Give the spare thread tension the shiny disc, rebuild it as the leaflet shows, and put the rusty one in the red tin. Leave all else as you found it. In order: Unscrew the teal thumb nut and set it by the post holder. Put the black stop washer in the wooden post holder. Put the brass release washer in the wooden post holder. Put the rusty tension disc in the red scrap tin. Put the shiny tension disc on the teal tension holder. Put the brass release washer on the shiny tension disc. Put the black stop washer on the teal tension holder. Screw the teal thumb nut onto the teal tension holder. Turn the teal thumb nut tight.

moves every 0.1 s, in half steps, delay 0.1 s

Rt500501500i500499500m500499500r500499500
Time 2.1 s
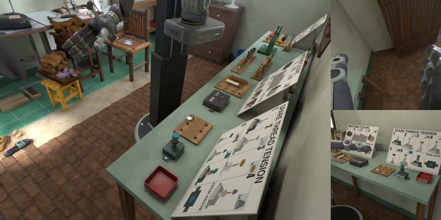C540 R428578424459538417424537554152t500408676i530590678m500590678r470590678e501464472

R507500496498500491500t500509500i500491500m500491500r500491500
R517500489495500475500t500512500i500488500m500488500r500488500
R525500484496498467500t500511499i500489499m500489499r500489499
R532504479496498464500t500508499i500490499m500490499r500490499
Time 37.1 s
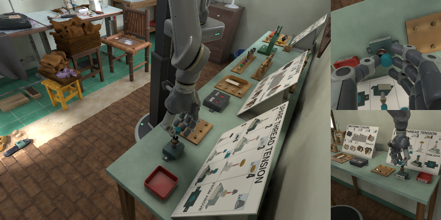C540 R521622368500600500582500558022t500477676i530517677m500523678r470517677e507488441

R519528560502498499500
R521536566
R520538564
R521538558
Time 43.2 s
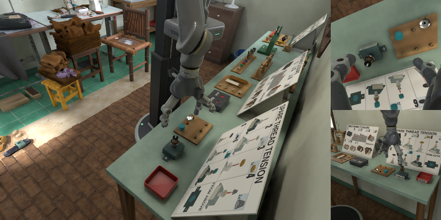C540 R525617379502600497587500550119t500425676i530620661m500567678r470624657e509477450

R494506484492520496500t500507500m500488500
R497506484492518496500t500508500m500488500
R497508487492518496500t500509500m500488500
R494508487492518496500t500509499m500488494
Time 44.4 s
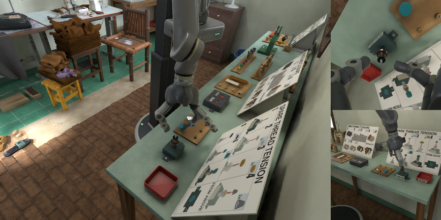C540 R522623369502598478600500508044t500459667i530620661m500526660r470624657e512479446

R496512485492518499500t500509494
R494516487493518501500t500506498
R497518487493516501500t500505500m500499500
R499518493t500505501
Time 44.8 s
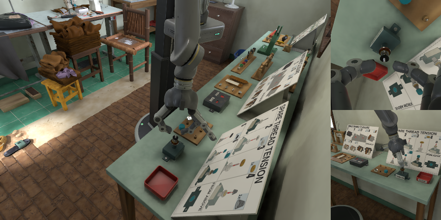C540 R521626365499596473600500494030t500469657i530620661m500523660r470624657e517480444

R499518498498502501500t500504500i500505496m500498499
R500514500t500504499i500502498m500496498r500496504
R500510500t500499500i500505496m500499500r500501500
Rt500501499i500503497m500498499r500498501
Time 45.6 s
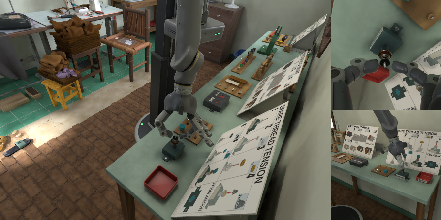C540 R520630365497596471600500491024t500475658i530624658m500522660r470620661e520482441

Rt500505500i500501499
Rt500505500m500495500
Rt500504500m500495500
Rt500503500m500495500
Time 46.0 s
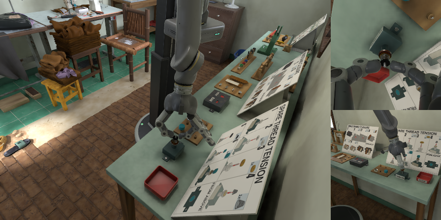C540 R520630365497596471600500491015t500479658i530622659m500517660r470624657e520482441

Rt500499500m500495500
Rt500500499i500501499m500497498r500499501
Rt500502498i500498502m500496497r500496504
Ri500495504r500493506
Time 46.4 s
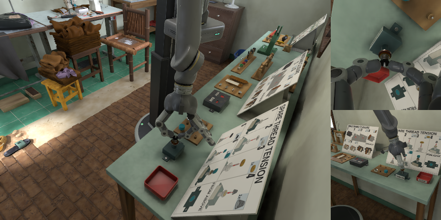C540 R520630365497596471600500491013t500478658i530622660m500515661r470624657e520482441

R500492500t500505498i500495504m500496498r500493506
R500482500i500496503r500494505
R501474502t500504498i500499501r500495504
R503474503
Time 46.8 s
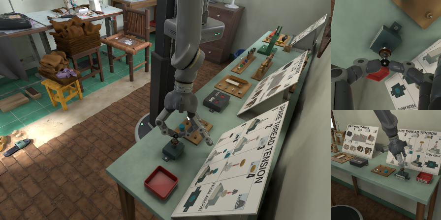C540 R520627365497596471600500491013t500479658i530613667m500516661r470617664e520481442

R512486511500496500500
R525500521500490500500
R538512533500484500500
R546520542500478500500
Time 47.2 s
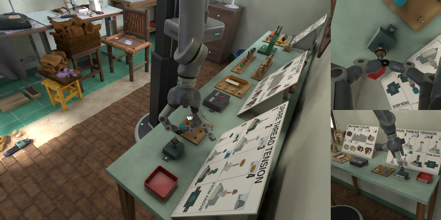C540 R524625368499596471600500497013t500479658i530615666m500516661r470614666e520478444

R550524547500472500500i500499500m500495497
R552526545502468499500
R552528545502466499500
R549530545500466500500
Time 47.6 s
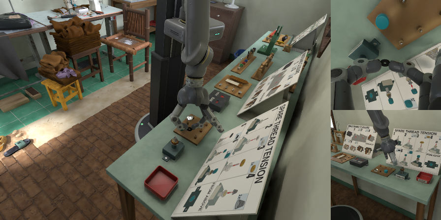C540 R536631378505596472598500519013t500479658i530610669m500516661r470614666e523478444

R549532545500468500500
R547532544502470499500
R541530536502476499500
R533524530499484498500
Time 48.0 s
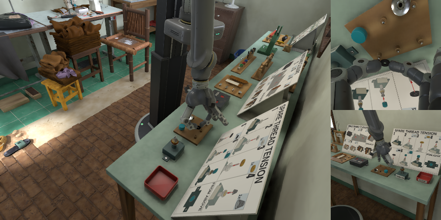C540 R547638388512596474591500542013t500479658i530608670m500516660r470614666e526480441

R524520522500490500500
R513516512500494500500
R505508503
hold
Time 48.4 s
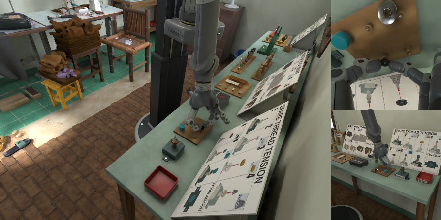C540 R551642391514596475588500548013t500479658i530608670m500516660r470614666e532482439

hold
R501502502
R498506501
R498510501
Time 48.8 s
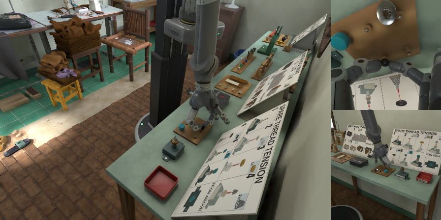C540 R551642392514596475588500548013t500479658i530608670m500516660r470614666e533482438

R500512500t500502499i500505497m500496498
R500510500t500501500i500502499m500499500
R500504500t500499500i500499500m500501500
Rt500498500i500498501m500502500
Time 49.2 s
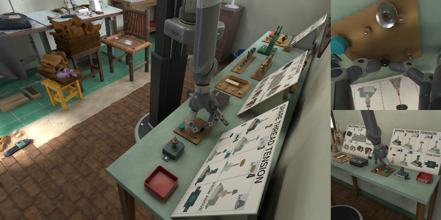C540 R551645392514596475588500548013t500479658i530610669m500516661r470614666e534484437

Rt500496500i500498501m500504500
Rt500496500i500506496m500507500r500504497
Ri500512491m500505500r500507494
Ri500513490
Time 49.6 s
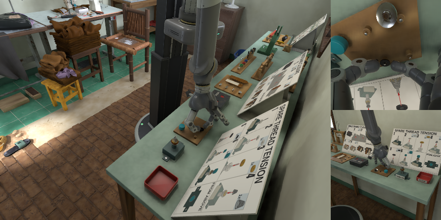C540 R551645392514596475588500548022t500476658i530611668m500521661r470616665e534484437

Ri500510492r500505496
Ri500506495r500505496
Ri500504497
Rr500505496
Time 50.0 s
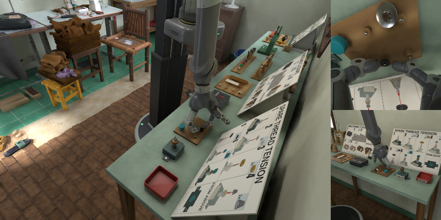C540 R551645392514596475588500548024t500475658i530623659m500522661r470621661e534484437

Ri500501499
Rt500501500
Ri500502498r500502498
R500498500t500499500m500501500
R497488497t500499500
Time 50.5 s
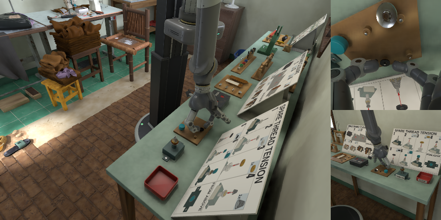C540 R551645392514596475588500548024t500475658i530623659m500522661r470623659e534484437

R492476494500502500500r500503497
R481466484500508500500m500501499
R470458473500512500500
R458452462500516500500
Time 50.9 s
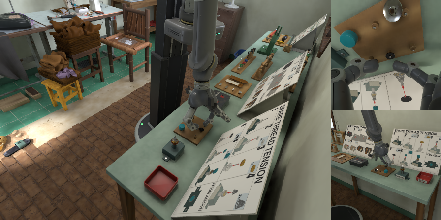C540 R548638389513596474590500544026t500474658i530623659m500523660r470622659e530481440

R448448455500522500500
R442448447500528500500
R437452444502530499500
R434462441502530499500
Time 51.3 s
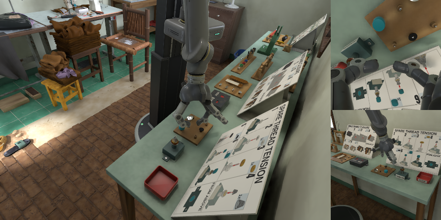C540 R536627379508596472596500527026t500474658i530623659m500524660r470622659e519476446

R433478439500528500500
R446506449500522500500
R461532463498518501500
R476544481498512501500
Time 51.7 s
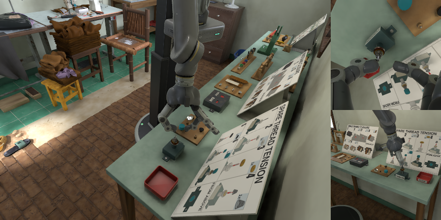C540 R523625367503596472600499508026t500474658i530623659m500524660r470622659e511479446

R492542494498506501500
R499534498
R502524499
R501512502
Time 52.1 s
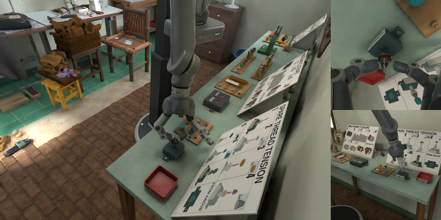C540 R520634365501596471600500504026t500474658i530623659m500524660r470622659e513485440

hold
hold
hold
Rt500505500i500502498m500496500r500503498
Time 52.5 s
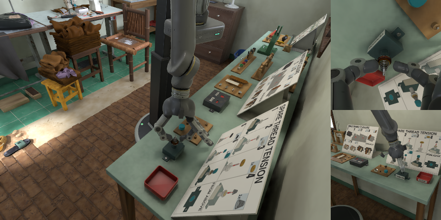C540 R521634365501596471600500504026t500474658i530623659m500524660r470622659e514486440

Rm500495500
Rt500505500
Rt500499499m500495500
Rt500498499m500495500
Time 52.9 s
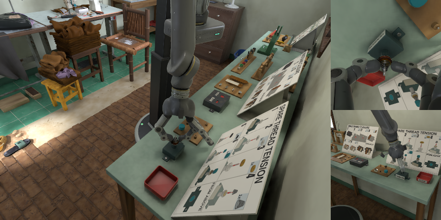C540 R520634365501596471600500504018t500478659i530622660m500519660r470624657e514486440

Rm500495500
Rt500499500m500495500
Rt500501500m500499500
Rt500504499i500500499m500498498r500496504
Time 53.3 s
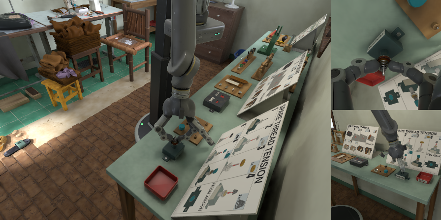C540 R521634365501596471600500504016t500476658i530622660m500515660r470625657e514486440

Ri500497502m500498498r500493506
Rt500504499i500496503m500496498r500493506
R500492500i500498502r500493506
R500484500i500500499r500492506
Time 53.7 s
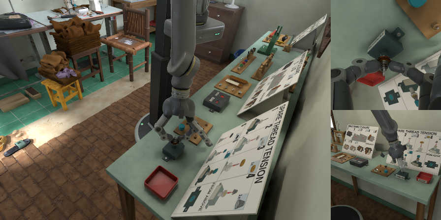C540 R521634365501596471600500504016t500477658i530614666m500516660r470618662e514486440

R500478500i500501499r500494504
R500476500i500499500r500498502
R500474500i500494504r500497502
R500474500
